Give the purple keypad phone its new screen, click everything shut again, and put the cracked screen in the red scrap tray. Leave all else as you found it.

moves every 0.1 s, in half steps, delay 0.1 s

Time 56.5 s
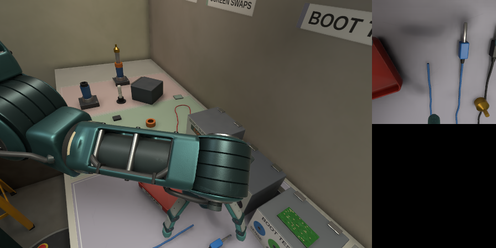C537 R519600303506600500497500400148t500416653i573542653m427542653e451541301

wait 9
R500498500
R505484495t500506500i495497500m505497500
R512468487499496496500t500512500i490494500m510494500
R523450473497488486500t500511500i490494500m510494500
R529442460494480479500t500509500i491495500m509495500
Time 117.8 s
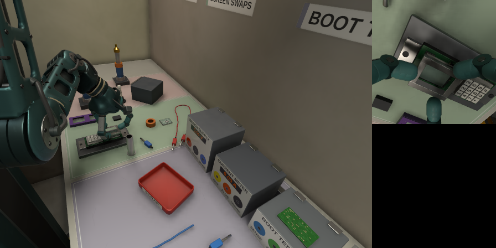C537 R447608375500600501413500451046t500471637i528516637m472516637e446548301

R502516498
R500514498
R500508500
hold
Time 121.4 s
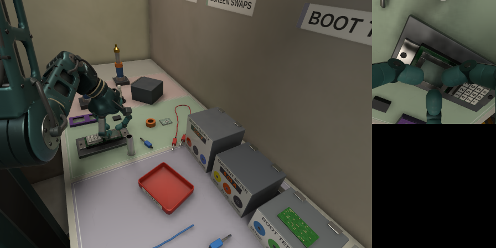C537 R447608374500600501413500451027t500478636i518511636m481511636e446548301

R502506500498498500500
R502512500
R500512502
R500512502
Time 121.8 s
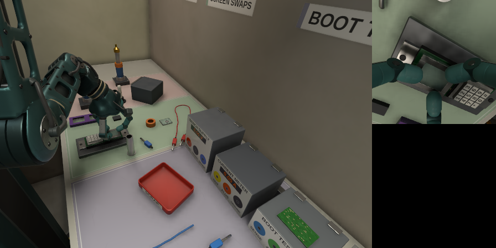C537 R447610374500600500414500450029t500477636i520511637m480511636e446548301

R500510500
R500512500
R500514500
R500518500
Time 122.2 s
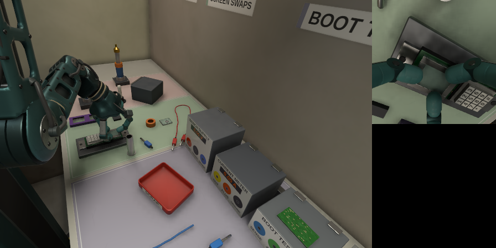C537 R447611374500600500413500450029t500477636i520511636m480511636e446548301

hold
Rt500499502
R500506498m500500502
R500492498i501500503
R500478498m499500502
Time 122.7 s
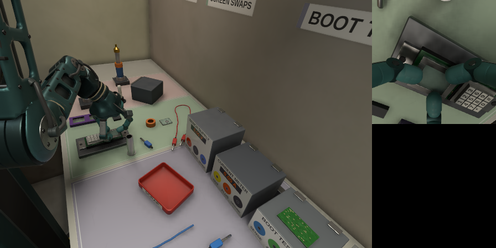C537 R447611374500600501413500450029t500477636i520511635m480511635e446549301

R500464500t500500501i500500501
R500468500t500501500i500500499
R500478498m500500499
R500488500t500500499i500500499
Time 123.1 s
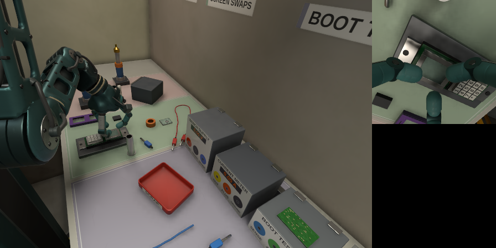C537 R447605374500600500414500450030t500477637i520512637m480512637e446548301

hold
hold
hold
R498512500
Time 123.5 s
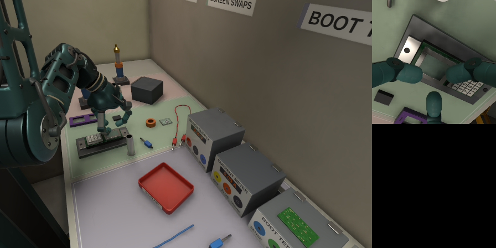C537 R447604374500600500414500450030t500477636i520512636m480512636e446548301

R498522500500500498500
R500526500
R500524500
R500524500
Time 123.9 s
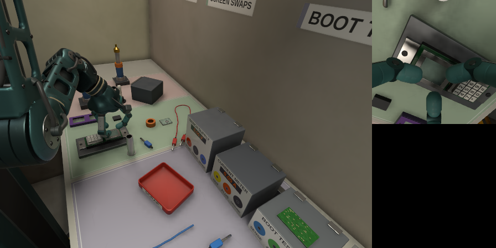C537 R447607374501600500413500450030t500477636i520512636m480512636e446549301

R500522500
R500518500
R500518500
R500524500
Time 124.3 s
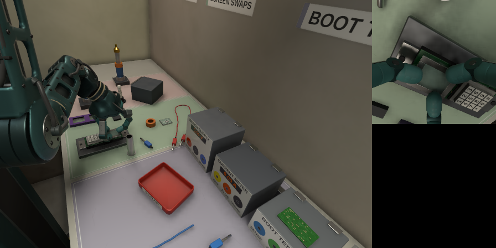C537 R447611374501600500414501450030t500477635i520512635m480512635e446549302

R500526500t500503499i496497499m504498499
R500526500t500507498i491495496m509495496
Rt500511495i485491492m515491492
Rt500511496i486492492m514492492
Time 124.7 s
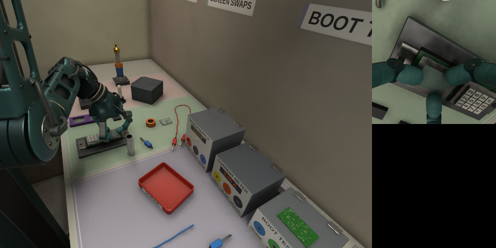C537 R447612374501600501414501450024t500479633i518510632m483510632e446549302

Rt500505500i493496498m507496498
R497510495t500497505i502501504m497502505
R496498493498500502500t500493506i505503506m494504507
R496484491t500492506i507504506m492505507
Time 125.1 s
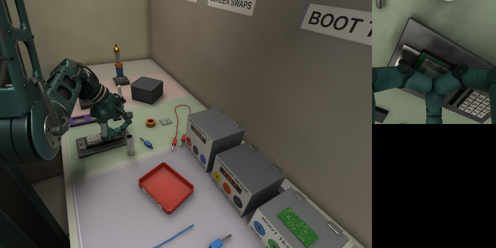C537 R447613375501600500414501450004t500488629i508505629m492504628e446549302

R499474494498500502500i507504505m493504505
R500468500t500497503i506503504m494503504
R502474500t500496502i506503502m494503502
R500484500
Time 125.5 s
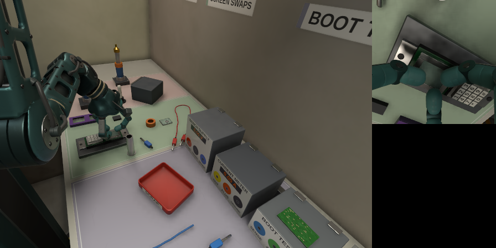C537 R446608374499600500414499450022t500480636i516509636m484509636e446548301

Ri503502501
R500498500
hold
R500500500
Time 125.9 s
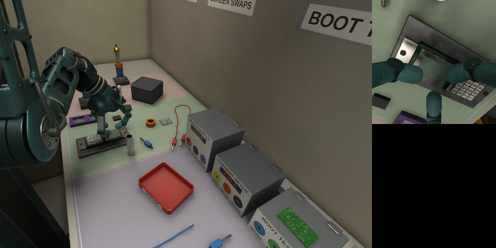C537 R446606374499600499414499450029t500477636i520512637m480511636e446548301

R498500502t500498500i502501500m498501500
R488496513t500492500i507504500m493504500
R477492527t500488504i511506505m489507506
R459490549502502500500t500486510i513508512m486508513
R444492566504504499500t500487514i512507514m487508514
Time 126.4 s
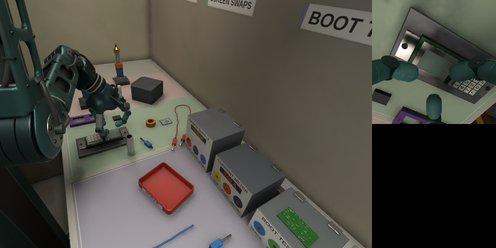C537 R444605376499600500414499450043t500470637i526515638m474515638e446549304

R433496581504506499500i508505510m492505510
R428500586t500496505
R429508582498504500500
R437514572496504501500
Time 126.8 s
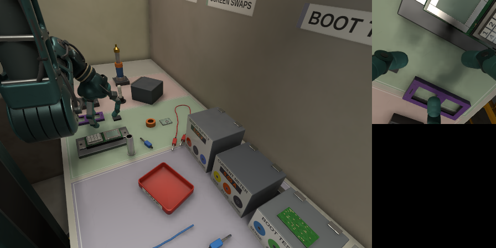C537 R429605394500600502412501453072t500457652i539522652m461523653e440554328

R455518552498504500500t500498501
R474516532
R488510513
hold
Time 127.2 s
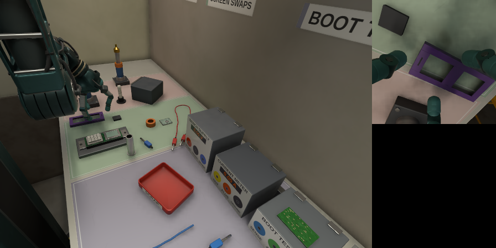C537 R421608404500600500411500455073t500455653i539522653m461523653e436554337

hold
R502500500
hold
hold
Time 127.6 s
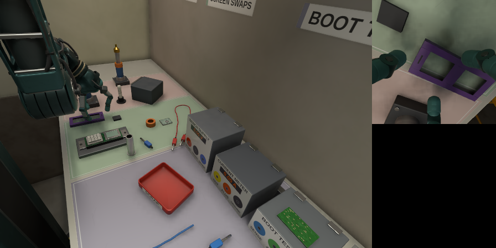C537 R421608404500600500411500455073t500455653i539522653m461523653e436554337

R498512498498498500500
R495524497
R495526497
R498522498
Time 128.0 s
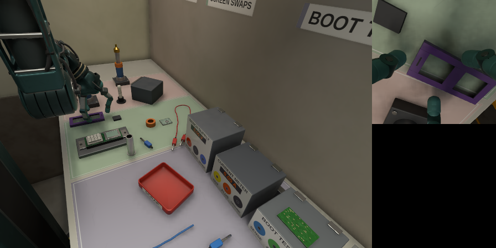C537 R420611404500600499411500454073t500455653i539522653m461523653e436554338

R500514500
hold
hold
hold
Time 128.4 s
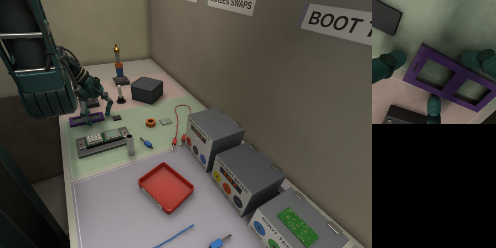C537 R420614404500600500411500454073t500455653i539522653m461523653e436554338

R500506500t500506494i496497494m505497494
R500510500
R500512500t500505493i496498493m504498493
R500510500t500504494i497498494m503498494
Rt500502500i496498499m503498499
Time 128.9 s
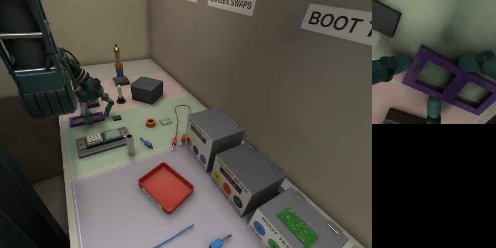C537 R420615404500600499411500454062t500461647i534520646m466520647e435554338

Rt500505501i492495500m508495500
Rt500509500i487492498m513492498
Rt500510498i486492496m514492496
hold
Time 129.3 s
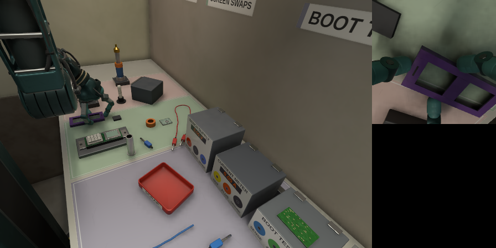C537 R420616404500600500411500454056t500465646i532519646m468519646e435554338

Rt500508498
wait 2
R500498500
R500490498
R502476498
R505464495
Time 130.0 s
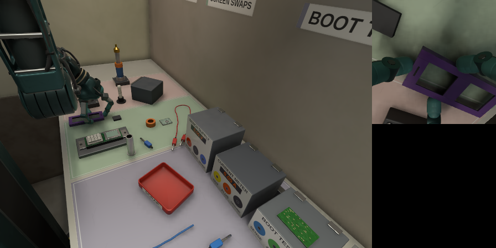C537 R420614404500600500411500454056t500465646i532519646m468519646e436554338

R522462477500498500500
R542464457502498500500
R560468435504498499500
R572472424504496501500
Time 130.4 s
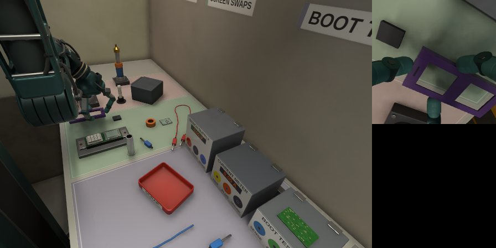C537 R428606396500600501412501453056t500465646i532519646m468519646e441554327

R577476417500496500500
R578480419498496498500
R565492430496496499500i486493495m514493495
R552504445i486493495m514493495
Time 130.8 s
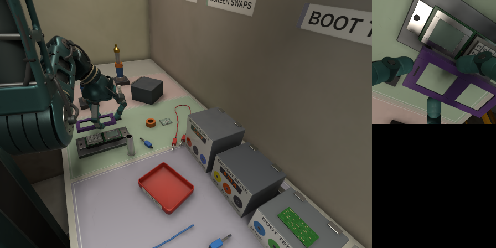C537 R443602379499600500413500450056t500465646i532519646m468519646e446550307

R532516467i486494495m514493495
R514524487i486494495m514493495
R504518497i486494495m514493495
R500508500i486494495m514493495
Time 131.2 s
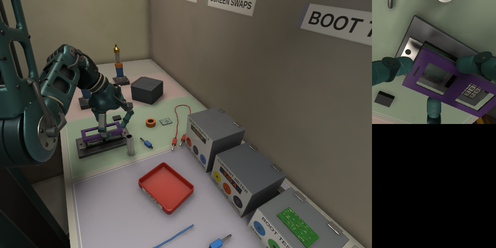C537 R447605374500600500413500450056t500465646i532519646m468519646e445549301

Ri486494495m514493495
Ri486494495m514494495
Ri486494495m514494495
Ri486494495m514494495
R500500502i486494495m514494495
R500508502i486494495m514494495
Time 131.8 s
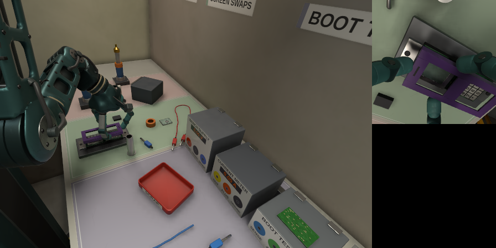C537 R447606375500600500413500450056t500465646i532519646m468519646e445549301

R500518502i486494495m514494495
R500522502i486495495m514494495
R500518500i485495495m514494495
R498510500i485495495m514494495
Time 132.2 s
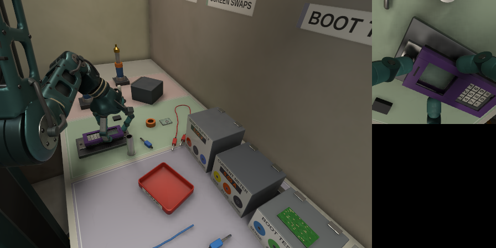C537 R447609375500600500413500450056t500465646i532519646m468519646e445549302

Ri485495496m514494496
Ri485495496m514494496
Ri485495496m514494496
Rt500506498i489496497m511496497
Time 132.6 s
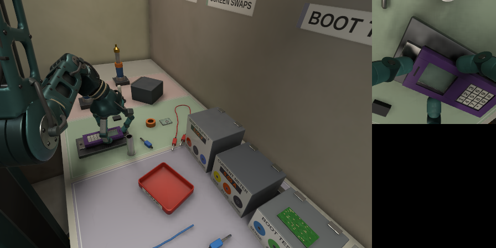C537 R447610375500600500413500450056t500465646i532519646m468519646e445549302

R500498500t500502499i496499499m504499499
R500496500t500500501i500500501m500500501
R500494500t500499502i501500502m499501502
R500492500t500498503i501501503m499501503
R500488500t500498504i501501504m499501504
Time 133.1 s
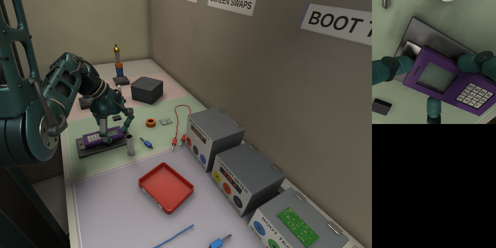C537 R447609375500600500413500450060t500464648i534520647m466520648e445549302

R500486500t500497505i502501504m498501504
R500482500t500496504i502501503
R502480500t500496501i502501501m498501501
R502486500t500497499
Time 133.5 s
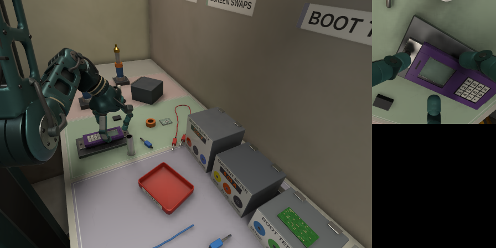C537 R447606375500600500413500450067t500459653i537521652m464521652e445549301

Rt500497499i501501500m498501500
hold
hold
R486496493
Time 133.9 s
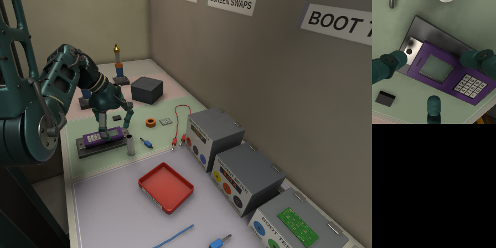C537 R447604375500600500413500450071t500456652i538522652m462522652e445549301

R473492485
R456490474502500498500
R446492466
R444496464502500498500
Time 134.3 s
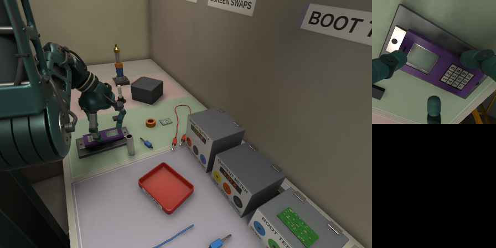C537 R439603370501600501413502450071t500456652i538522652m462522652e454548303

R449502469502500498500
R465510480
R482516491
R493516497
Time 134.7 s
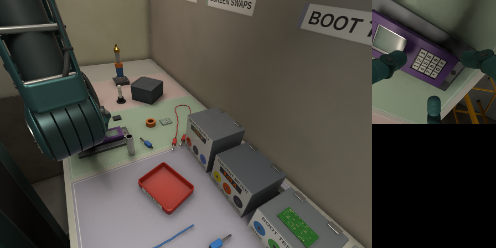C537 R432604366503600502413503450071t500456652i538522652m462522652e461548308

R498514498
R502512500
R502512500
R500512500
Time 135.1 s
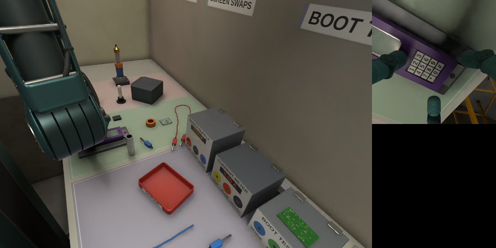C537 R432606366502600502413503450071t500456652i538522652m462522652e461548308

R500514500
R500518500
R500522498t500498501
Rt500497502
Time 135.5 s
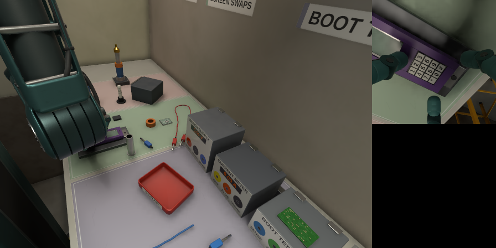C537 R432607366504600503413505451070t500457651i538522652m462522652e461548309

R498520498
Rt500497503
Rt500496503
R500518500t500501497i498499496m502499496
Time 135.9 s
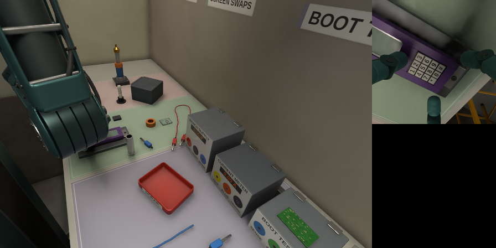C537 R432607366506600504413507451070t500457652i538522652m462522652e461548310

R500506500t500506491i493496489m507496489
R500490500t500511486i490494485m510494485
R502472502t500510494i498499499m503498499
R507464507500500502500i496498500m505497500
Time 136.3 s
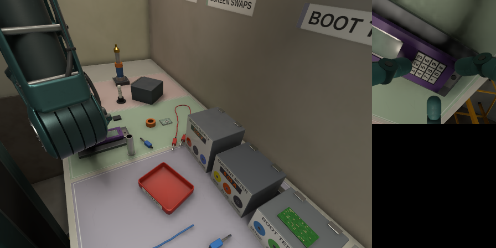C537 R432606366503600502413504450051t500466640i529517640m471517640e461549309

R523470522506500501500t500496503i499500496m501500496
R540476539513500502500t500498498i498499494m501499494
R558480556522500500500t500501494i499500495m500500495
R570480565534500497500t500503498i499499500m501499500
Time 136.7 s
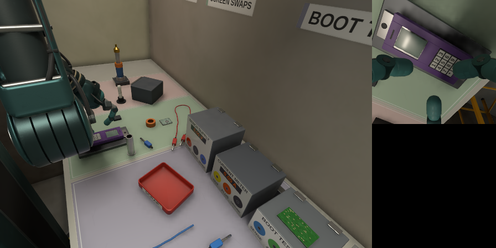C537 R439600374502599510413507451048t500466639i528516637m472516637e456547302

R579486568537500493500t500506498i494496498m506496498
R581490567534500487500t500501499i501500500m499500500
R583498567524500485500t500499499i501501499m499501499
R585506567510502488500t500498499
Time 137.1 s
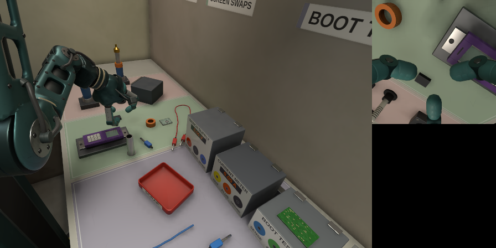C537 R456597388509594531415524454044t500469637i526515637m474515637e443547296

R590514563493502493500
R592522561478502500500
R591530555469500508500
R589536545466500513500
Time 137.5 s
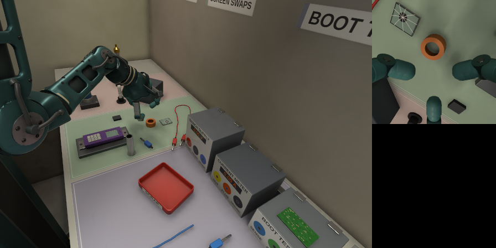C537 R475602400509598519414517452046t500468636i527516636m473516636e435553317

R580542535468500513500
R567544527474500511500
R546536517485500507500
R527526511495500503500
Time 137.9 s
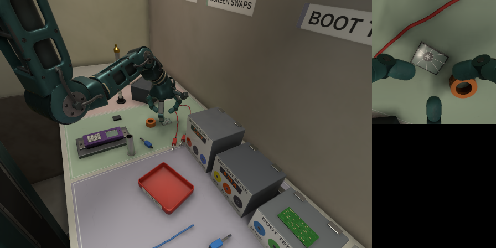C537 R488610405500600501413501450046t500468636i527516636m473516636e441554335

R511514504
hold
R500500500
hold
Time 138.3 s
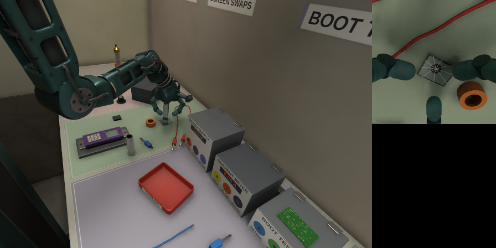C537 R491613406500600500413500450046t500468636i527516636m473516636e444553339

hold
R500510500
R500520498498500498500
R502524498
R502522500
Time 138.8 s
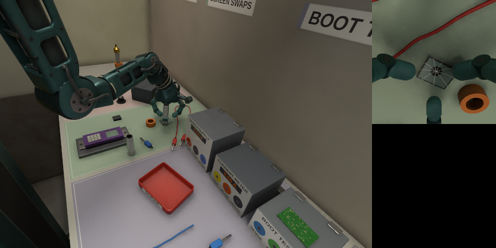C537 R491615406500600500413500450046t500468636i527516636m473516636e444553339

R500514500
hold
hold
hold
Rt500504500i496498500m504498500
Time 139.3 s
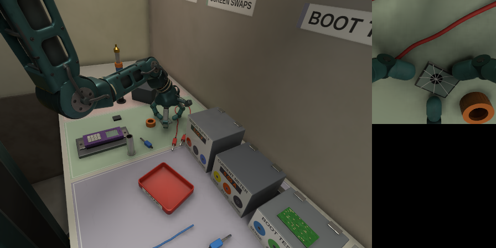C537 R491618406500600499413500450046t500468636i527516636m473516636e444553339

hold
Ri496498500m504498500
Rt500502499i498499499m502499499
Rt500503499i496498498m504498498
Ri496498497m504498497
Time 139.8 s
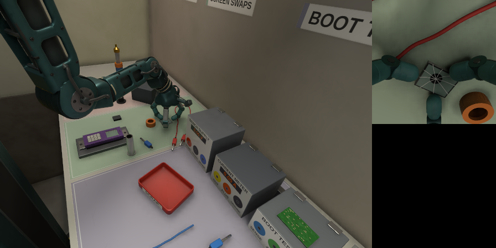C537 R491618406500600499413500450039t500473636i524514637m476514637e444553339

Rt500502499
hold
R500498500
R500494500
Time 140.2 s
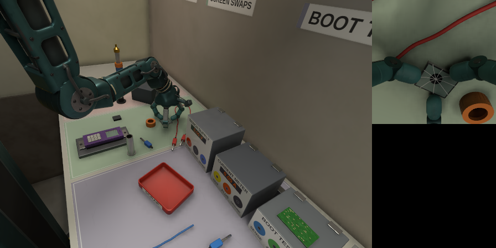C537 R491618406500600499413500450037t500475635i524514636m476514636e444553339

R500486500
R500478500
R500472500
R500472500
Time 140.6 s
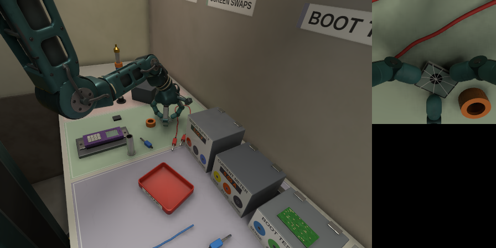C537 R491615406500600499413500450037t500475635i524514636m476514636e444553339

R500478500
R500486500
R500494500
hold
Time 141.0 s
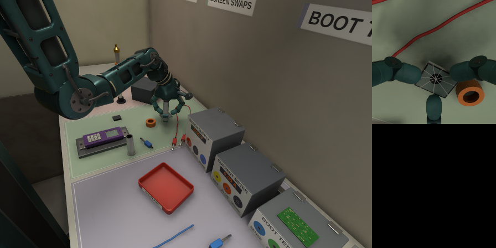C537 R491610406500600499413500450037t500475635i524514636m476514636e444553339

hold
R500484500502500500500
R496464501504504499500
R491438494507514496500
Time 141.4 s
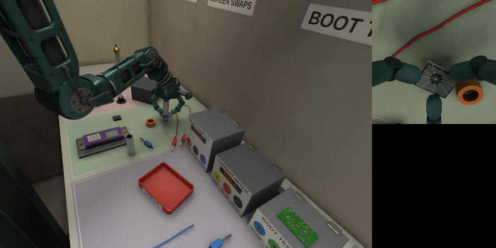C537 R491609406500600500413500450037t500475635i524514636m476514636e444553339

R486422482513528493500
R485418466520542490500
R488426451523552491500
R498440437525558493500
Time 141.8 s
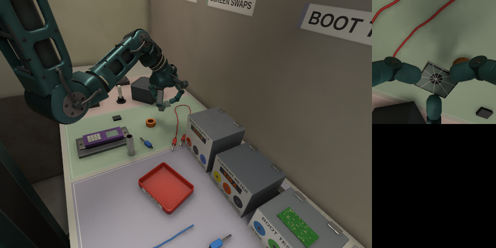C537 R488592401508599511404510472037t500475635i524514636m476514636e439554331

R506454427525560493500
R512470418523560493500
R517482413521562494500
R522492408518564496500
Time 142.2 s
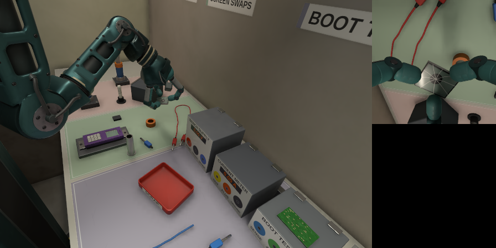C537 R490583386520595523403516517037t500475635i524514636m476514636e433553318

R524500405512566500500
R524510407507568503500
R525518409503568505500
R521522414497566507500
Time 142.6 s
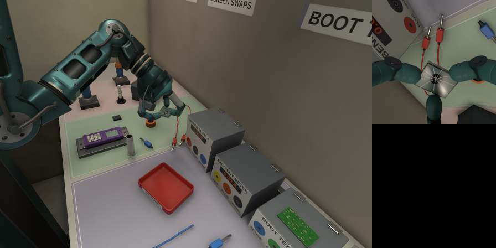C537 R494583369529593521419513557037t500475635i524514636m476514636e429552314

R518526417493564507500
R516530419491564506500
R516534419493564505500
R514540416495562505500
